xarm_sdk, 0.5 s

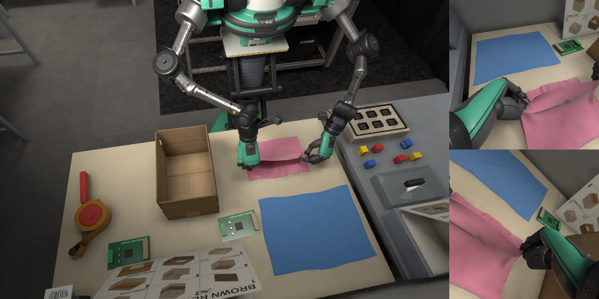R 537 -134 871, -27 -1 -96, 96 0 -27, 0, tips 14 58 117, 22 55 126, 4 52 124, -12 49 122, -28 51 110. L 543 83 857, -23 -52 -82, -96 0 27, 0, tips 15 -55 119, 21 -60 127, 3 -54 126, -13 -49 122, -27 -51 109. Base. Camera 964 -307 1711, -50 9 -86, 17 99 0
right.set_servo_cartesian([537.1, -134.3, 870.8, -164.2, 0.4, 90.2])
right.set_gripper_position(0)
right.move_thumb(14.0, 58.3, 116.7)
right.move_index(22.5, 55.3, 125.8)
right.move_middle(3.9, 51.9, 124.2)
right.move_ring(-12.2, 49.0, 121.8)
right.move_little(-27.8, 50.9, 109.6)
left.set_servo_cartesian([542.8, 82.5, 857.4, 161.6, -30.2, -80.6])
left.set_gripper_position(0)
left.move_thumb(15.1, -54.7, 118.8)
left.move_index(20.9, -59.9, 126.7)
left.move_middle(3.1, -54.5, 125.7)
left.move_ring(-12.6, -48.9, 121.7)
left.move_little(-27.0, -50.6, 109.3)
base.move(0.0, 0.0, 0.0)

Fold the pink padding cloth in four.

right.set_servo_cartesian([551.2, -134.6, 856.3, -162.2, 0.5, 90.2])
right.move_thumb(19.3, 75.4, 104.9)
right.move_index(19.4, 33.4, 115.0)
right.move_middle(4.9, 43.5, 119.5)
right.move_ring(-12.2, 48.9, 121.8)
right.move_little(-27.6, 51.6, 109.6)
left.set_servo_cartesian([556.0, 82.9, 845.6, 159.5, -28.1, -79.7])
left.move_thumb(20.0, -75.9, 105.1)
left.move_index(19.7, -33.0, 114.4)
left.move_middle(4.6, -43.6, 119.7)
left.move_ring(-12.6, -48.8, 121.7)
left.move_little(-27.1, -50.5, 109.3)
base.move(-0.1, 0.2, 0.0)
